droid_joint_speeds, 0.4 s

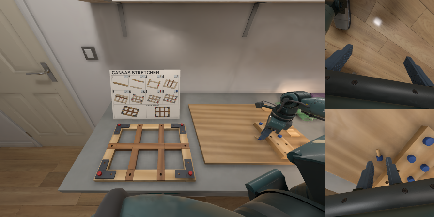R joints 91 105 -105 92 -91 76 -39, 269 -615 891, 0 0 -100, 44 -90 0, 26. L joints -15 31 -55 40 -145 8 -154, 21 369 402, 1 -1 -100, -1 100 -1, 110. Torso joints 404. Base. Head -20 39. Camera 110 -29 1343, 73 -27 -63, -34 -94 0

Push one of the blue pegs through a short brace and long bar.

[-0.06, -0.05, -0.11, -0.05, 0.02, -0.17, 0.00, 0.76, 0.00, 0.00, 0.00, 0.00, 0.00, 0.00, 0.00, 0.00, 0.000, 0.000, 0.000, 0.000, 0.00, 0.00]
